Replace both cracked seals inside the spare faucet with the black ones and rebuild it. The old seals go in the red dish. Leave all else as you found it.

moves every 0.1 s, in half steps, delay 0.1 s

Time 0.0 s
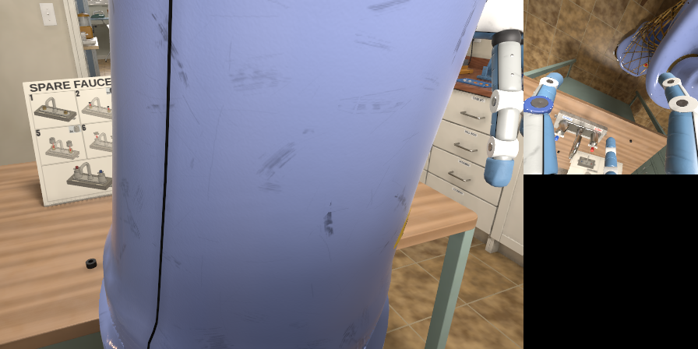C524 R550524340499600500406499466142t500418647i571541647m429541647e509457271

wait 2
R500502500e500488500
Re499476502
Re500468504
Re500468504
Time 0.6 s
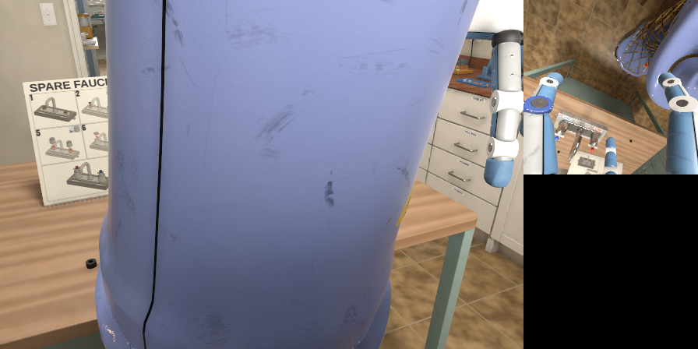C524 R550524340499600499406499466142t500418647i571541647m429541647e509453271

R500498500e501470503
Re501476503
hold
hold
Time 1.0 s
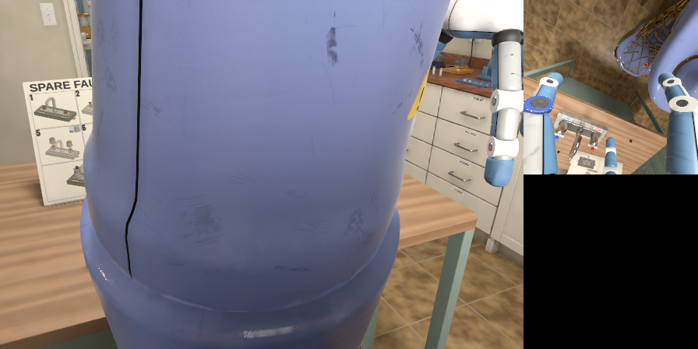C524 R550524340499600499406499466142t500418647i571541647m429541647e509448272

hold
hold
hold
R498498504
R490496519501504498500
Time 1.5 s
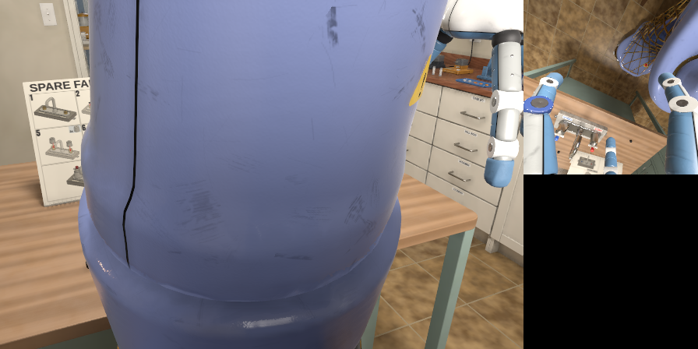C524 R550524340499600500406499466142t500418647i571541647m429541647e509448272

R471492546501508494500
R445490577500512491500
R415492604503518490500
R382498620506522489500
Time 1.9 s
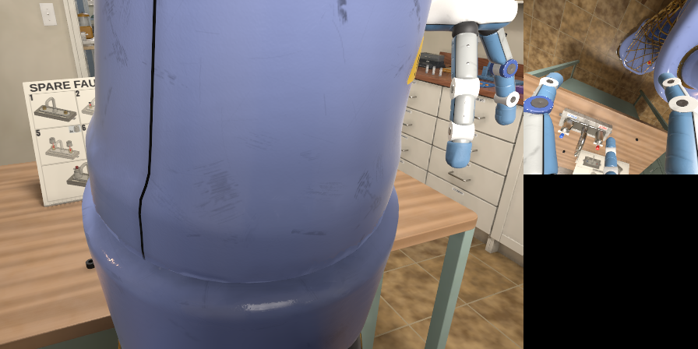C524 R542522352504600500404504473142t500418647i571541647m429541647e507447281

R346506624508524493500
R309518616508524498500
R284532596508524502500
R269542568507524508500
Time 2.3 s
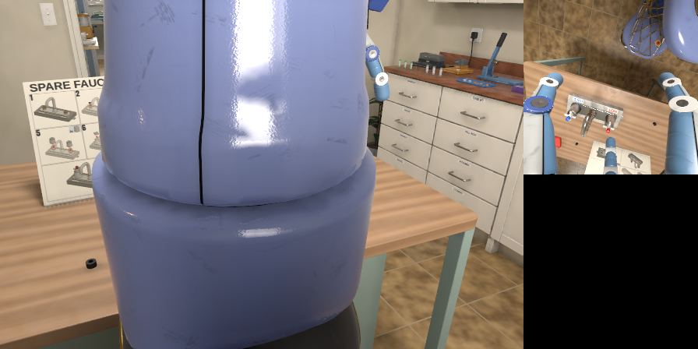C524 R508525377510599502401510490142t500418647i571541647m429541647e498447298

R271546534505524512500e448512563
R286548506501522514500e454514553
R317544486499520515500e460516542
R357534476498516512500e466514530
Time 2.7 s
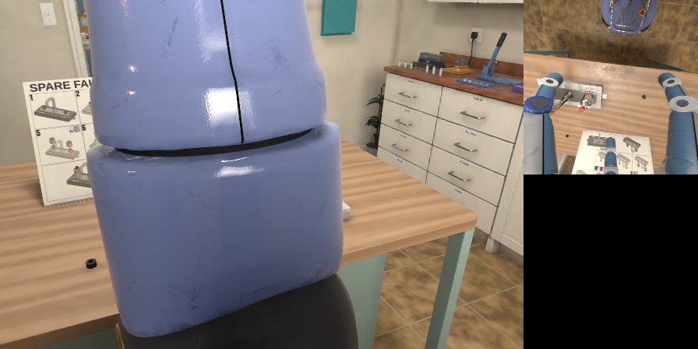C524 R461534383505600502400505508142t500418647i571541647m429541647e487450311

R404522476497510510500
R453512486
R485504494
R498500499
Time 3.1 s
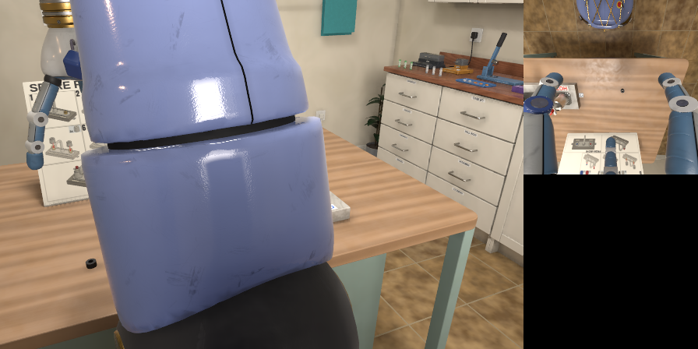C524 R444539380501600500401501514142t500418647i571541647m429541647e484452313

R500498500499500502500
hold
B501498500
B506491500
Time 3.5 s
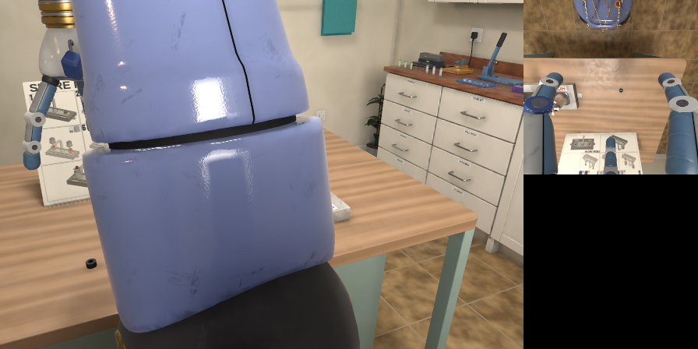C524 R444539379500600500401500514142t500418647i571541647m429541647e484452313

B513481500
B519470500
B525461501
B530454501
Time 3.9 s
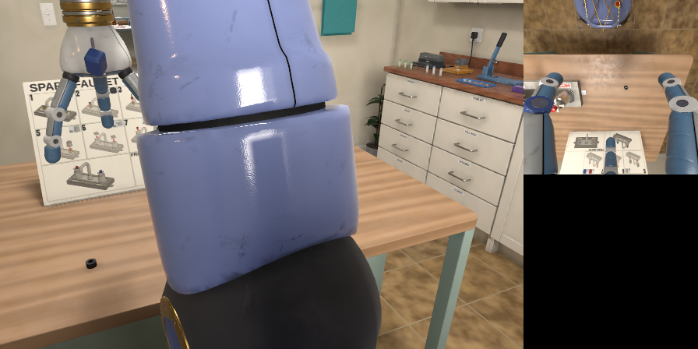C524 R451539388500600500401500514142t500418647i571541647m429541647e493452324

B533449501
B535446500
B535446500
B533449501
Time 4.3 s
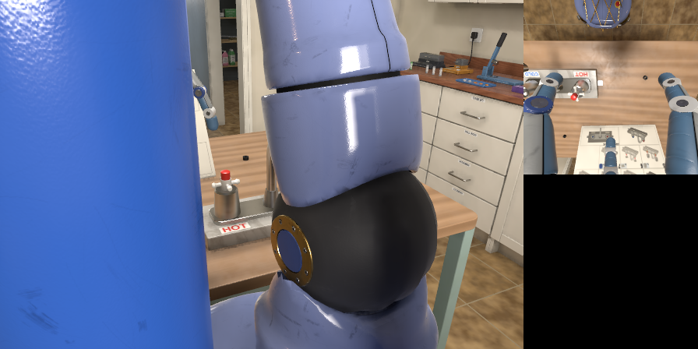C524 R467539409500600500401500514142t500418647i571541647m429541647e509452346

B531453501
B526460500
B520468500
B514479500
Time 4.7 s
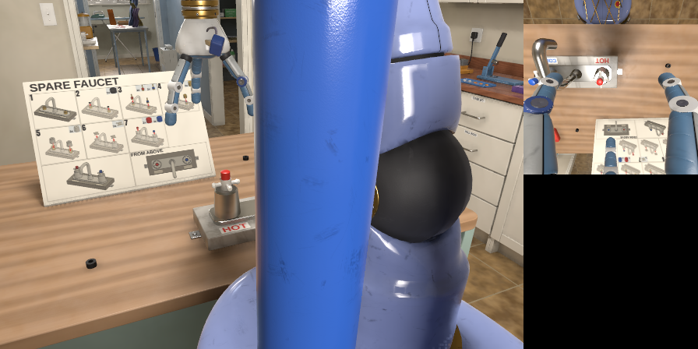C524 R479539426500600500401500514142t500418647i571541647m429541647e519452359

B507490500
hold
hold
hold
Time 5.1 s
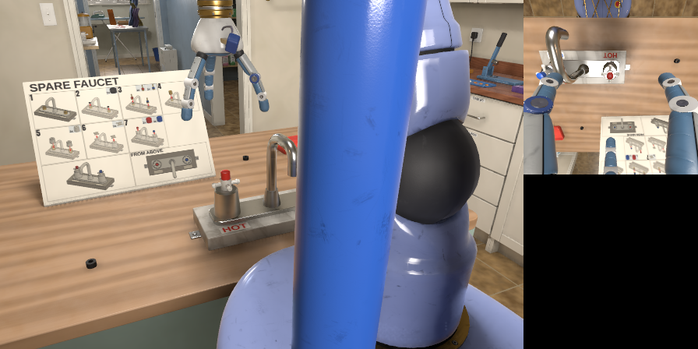C524 R482539431500600500401500514142t500418647i571541647m429541647e523452365

hold
hold
hold
hold
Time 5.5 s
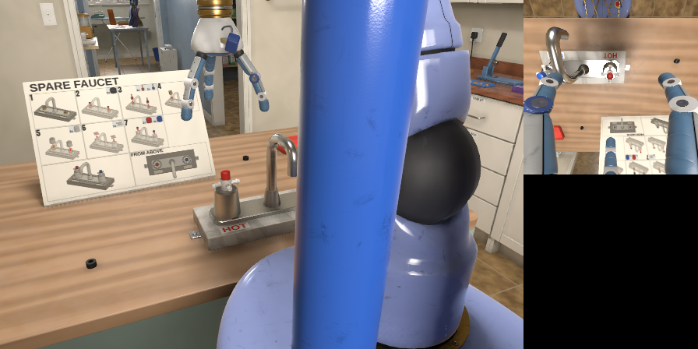C524 R483539431500600500401500514142t500418647i571541647m429541647e523452365

R500516500t500502500i499499500m501499500
R500534500t500507500i494497500m506496500
R500552500t500512500i490494500m510494500
R501562498t500511500i490495500m510495500
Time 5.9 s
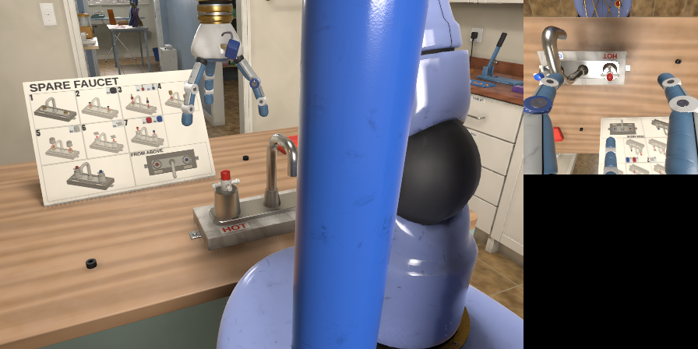C524 R482544431500600500401500514139t500423647i567539647m433538647e522452366

R501566498t500509500i491495500m509495500
R500566500t500506500i491495500m509495500
R500556500t500505500i491494500m509495500
R501544498t500505500i491494500m509495500
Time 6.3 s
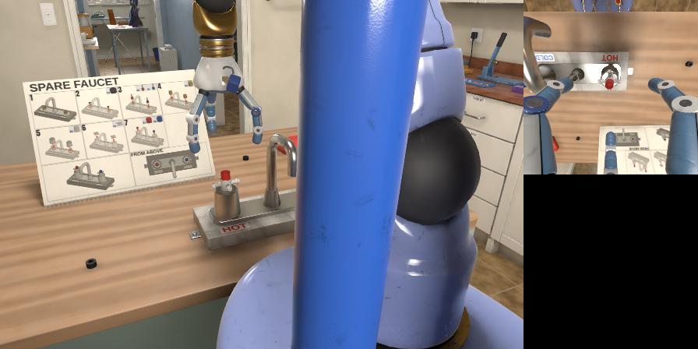C524 R483558430500600499401500514113t500434647i555532647m445532647e519455371

R500528500t500506500i491494500m509495500
R500516500t500507500i491495500m509494500
R500506500t500508500i490495500m510494500
Rt500508500i490495500m510494500
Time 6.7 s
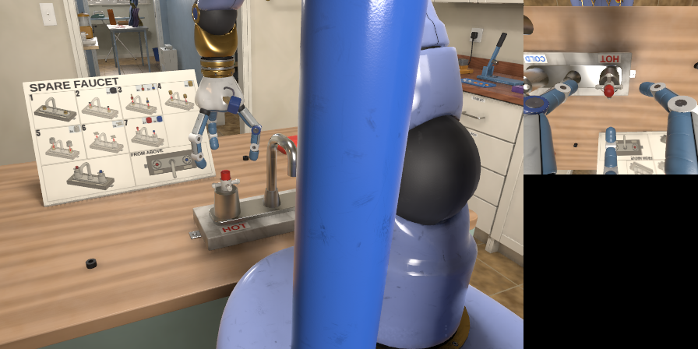C524 R482563430500600500401500514092t500442647i545526647m455526647e518456373

Rt500508500i490494500m510494500
Rt500508500i490494500m511494500
Rt500508500i489494500m511494500
Rt500511500i489494500m511494500
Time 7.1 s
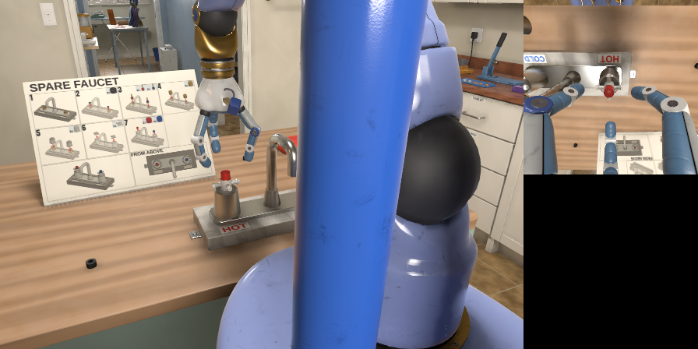C524 R483563430500600500401500514067t500451647i533519647m467519647e518456373

Rt500512500i489493500m511494500
Rt500513500i495497500m505497500
Rt500513499i494497499m506497499
Rt500513499i496498499
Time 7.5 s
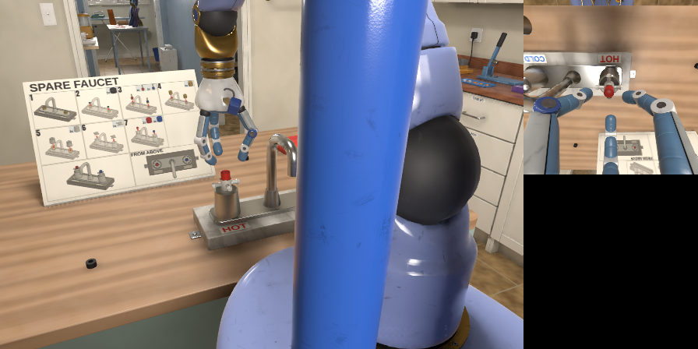C524 R483563430500600500401500514042t500466647i523513647m477513647e518456373

Rt500506498i490494496m510494496
Rt500501500i499499500m501499500
Rt500503501i500500501
R505510498500502500500t500509497i492495496m508495496
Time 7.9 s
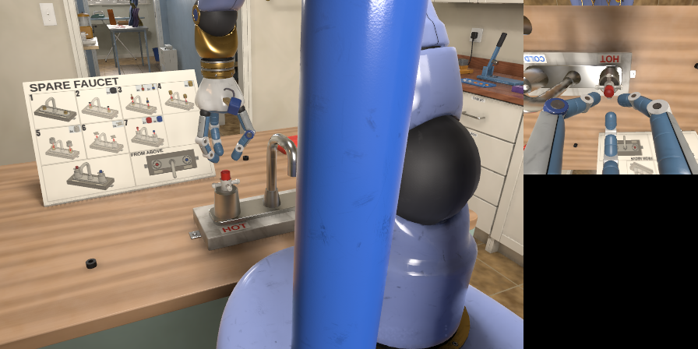C524 R483563430500600500401500514028t500474646i517510645m483510645e518456373

R511524497t500500501i501501501m499501501
R509528496t500500501m498501501
R504524497t500498502
R500524500
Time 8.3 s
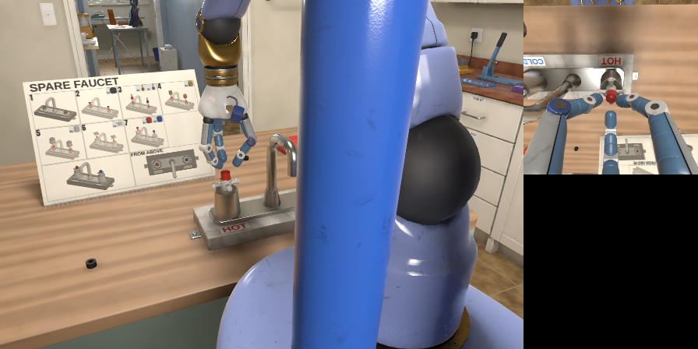C524 R484567430500600500401500515025t500477646i516510646m484510646e518456374

R500526500
R500522500i501500500
R501514498
R501506498
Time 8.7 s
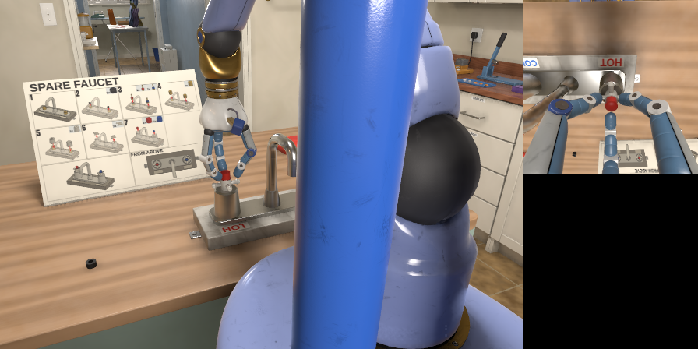C524 R484573430500600500401500515028t500477647i519511647m481511647e516458376

hold
hold
Rt500504500i496498500m503498500
Rt500505500i495497500m504498500
Rt500505500m504498500
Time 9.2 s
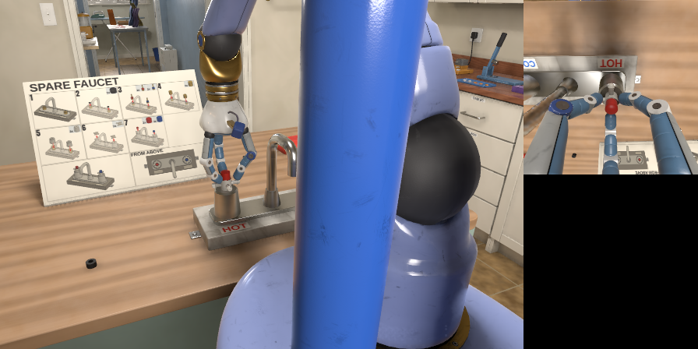C524 R484573430500600500401500515024t500480647i517510647m482510647e516458376

Rt500505500i495497500m504498500
Rt500505500i495497500m504497500
Rt500505500i495497500m502499500
Rt500505500i499500500m500500499
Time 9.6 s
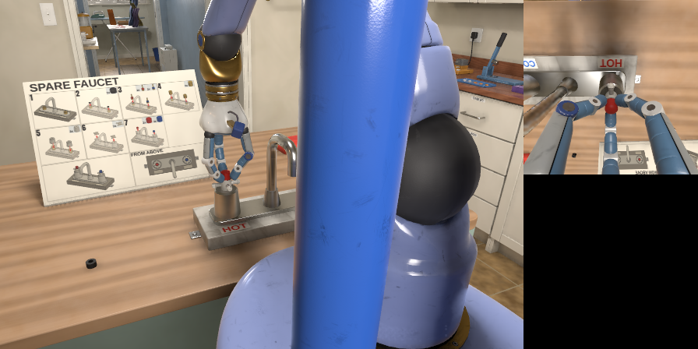C524 R484573430500600500401500515015t500486647i513508648m485509647e516458376

Rt500505497i492495495m508496496
Rt500512493i483490489m517490490
Rt500515490i478487485m522487486
Rt500513493i481489488m519490489
hold
Rt500513493
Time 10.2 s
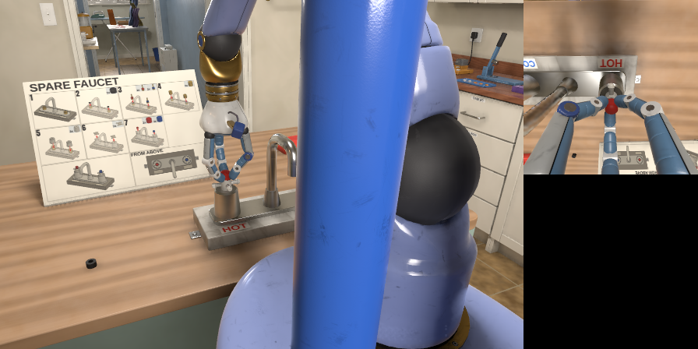C524 R484573430500600500401500515012t500487646i512507647m486507646e516458376

Ri480488487m519492489
Rt500514493m520491489
hold
Rt500514492i479487486m521491488
R502498501t500515492
Ri478487485m522491487
hold
Rt500516491i477486484
Rm523490486
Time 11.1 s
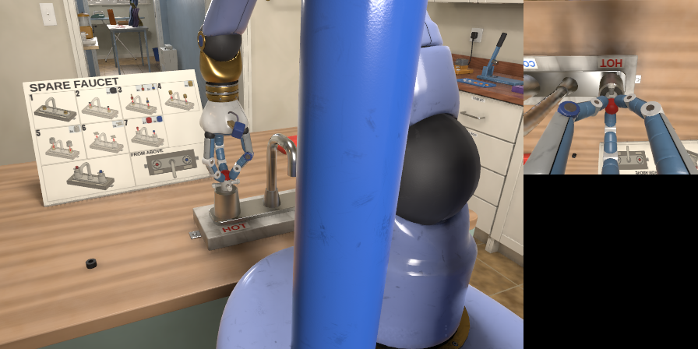C524 R484573430500600500401500515012t500488646i513507647m487507646e516458376

Ri476485483
R500496500t500517490m524489485
Ri475485482
R500494500
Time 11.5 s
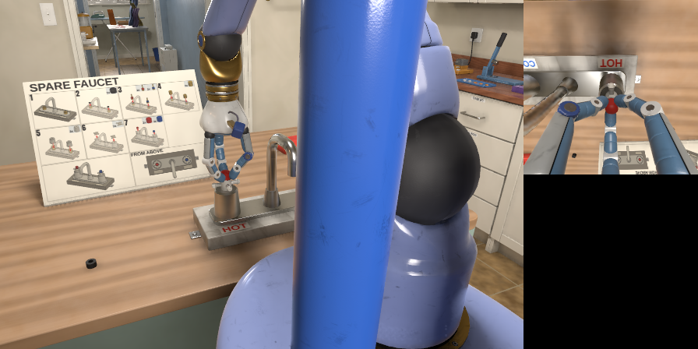C524 R484573430500600500401500515012t500488646i513507647m487507646e516458376

R500490500
R500488500
R501492498
R501492498
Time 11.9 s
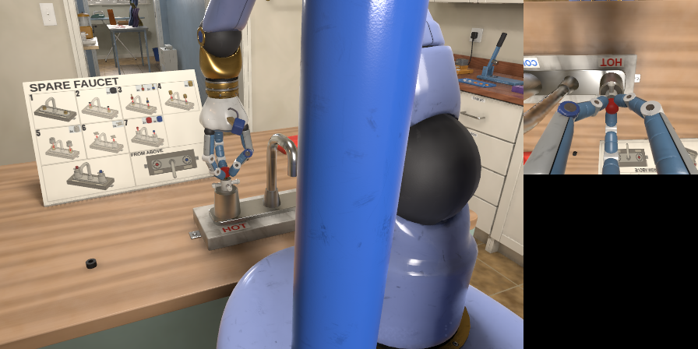C524 R484571430500600500401500515012t500488646i513506647m488508646e517458376

R501492498i474487482
R500494500
hold
hold
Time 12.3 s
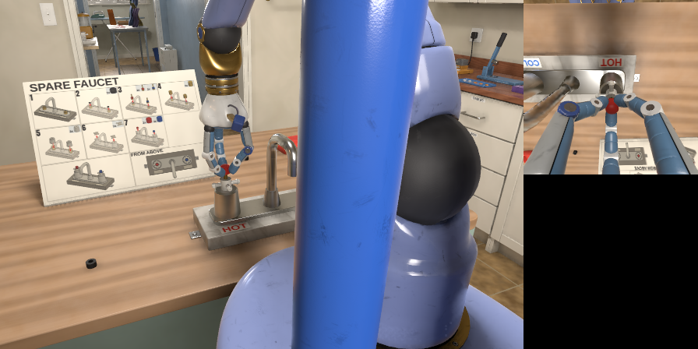C524 R484570430500600500401500515012t500488646i513506647m488508646e517457375

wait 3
R502502501
hold
R500500500i473488482
hold
hold
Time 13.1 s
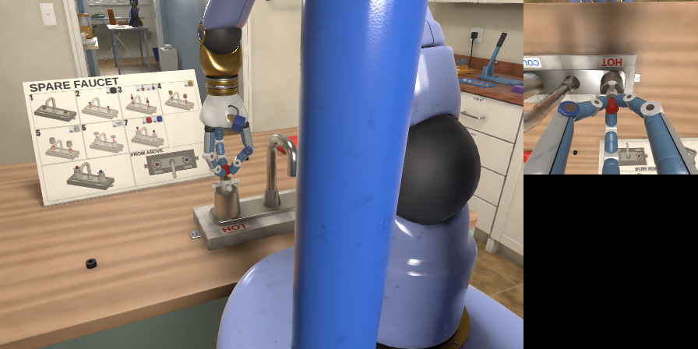C524 R484570430500600500401500515012t500488646i513507647m488508646e517457375

R500494500t501515492i475489484m520489488
R500488500t501512494i479491488m517491491
R500480500t501510495i481492489m514493492
R499476497t501508496i484493491m513494493
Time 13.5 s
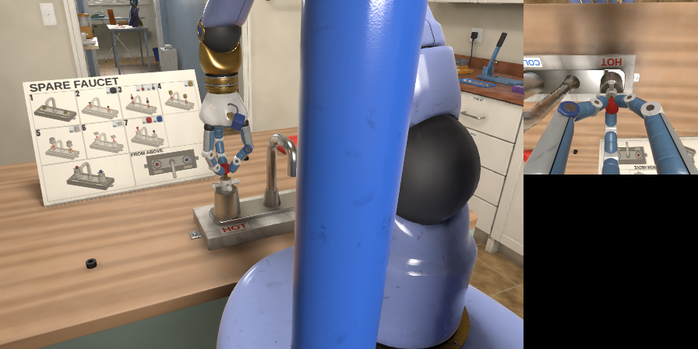C524 R484569430500600500401500515012t500488646i513508647m487508646e518457374

R484478487t501507497i485493492m512495494
R466484475t501506497i486494493m511496495
R448504461t501506497i487494493
R439526454t501506497m510496495
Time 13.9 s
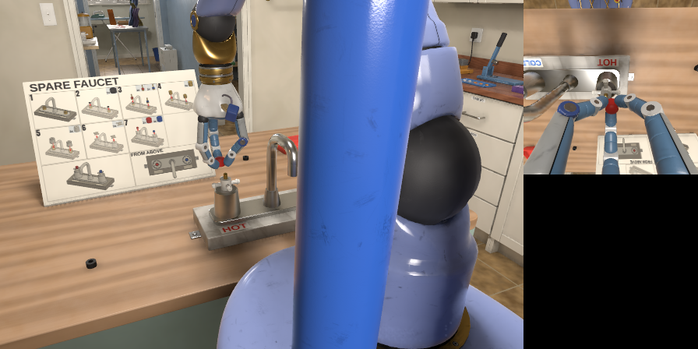C524 R479565426500600500401500515013t500487646i513508647m487508647e516456371

R433546451i487495494m509496496
R433558451t501505498
R440570455t501505498i488495494m509497496
R448578461t501505498
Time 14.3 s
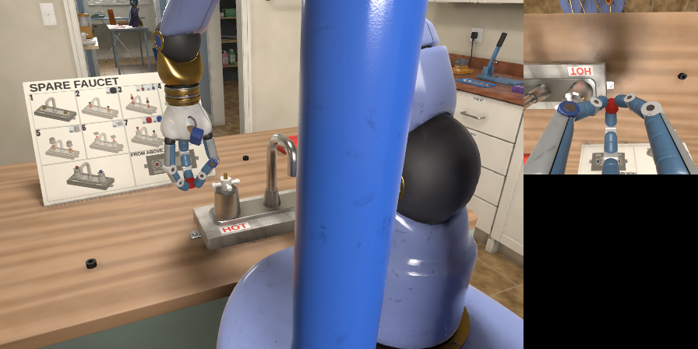C524 R465575416501600500401501515013t500487646i513508647m486508647e507460373

R460582469
R471582478
R482574486
R492562494501500503500
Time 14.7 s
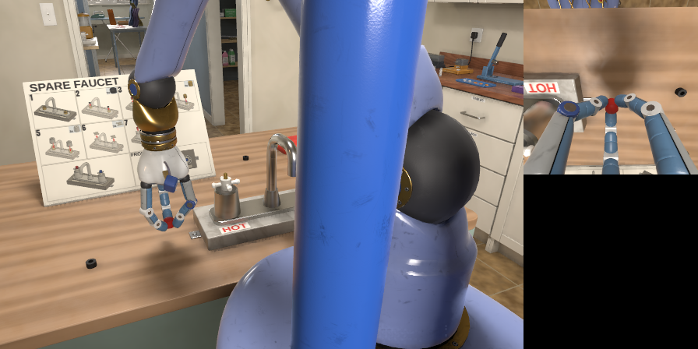C524 R458593410501600500401501515013t500487646i513508647m486508647e496469378

R498544499
R500528500
R500514500
R500506500
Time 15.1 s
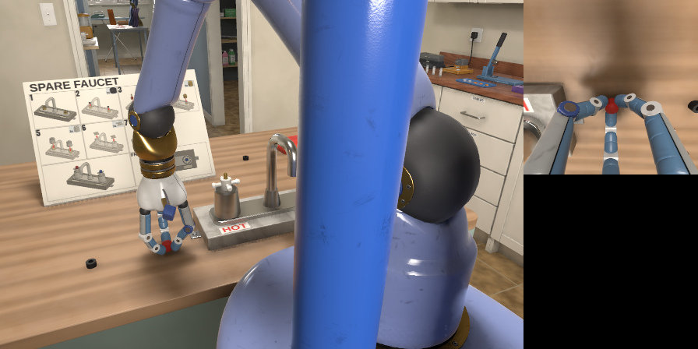C524 R457602409500600500401500515013t500487646i513508647m486508647e494472380

hold
hold
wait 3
R500502500500498500500t500502499i494498497m504498498
Rt500499500i499500500m501500500
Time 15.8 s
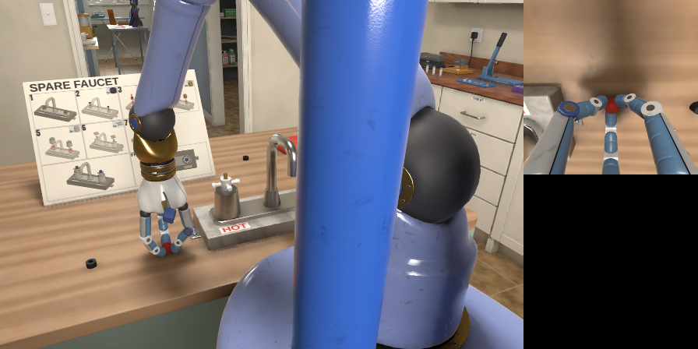C524 R457602409500600500401500515013t500487646i513508647m486508647e494473381

Ri501501500m499500500
R500498500500502500500t500498500i502501500m499501500
R500492500t500498500i502501500m498502500
R502482501t500497500i502501500m498502500
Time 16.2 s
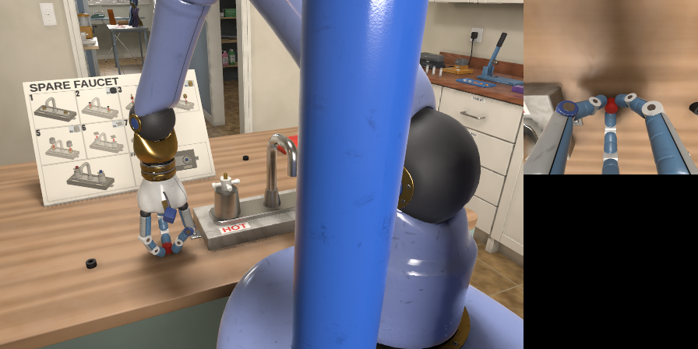C524 R457602409500600500401500515017t500485647i515508647m484509647e494472380

R503470499t500492500i507504500m493504500
R501462498500498500500t500487500i511506500m489506500
R507454495500486500500t500483500i515508500m486508500
R516446491500472500500t500486500i512507500
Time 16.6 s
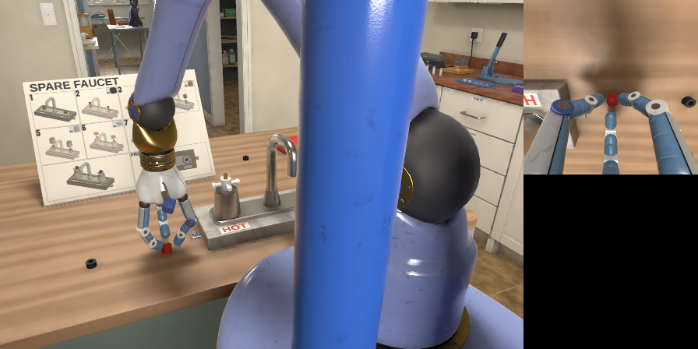C524 R457595409500600500401500513035t500475647i522512647m477513647e498467378

R530434491501466498500
R542424497501464498500
R557422508498464499500
R568426521498464499500
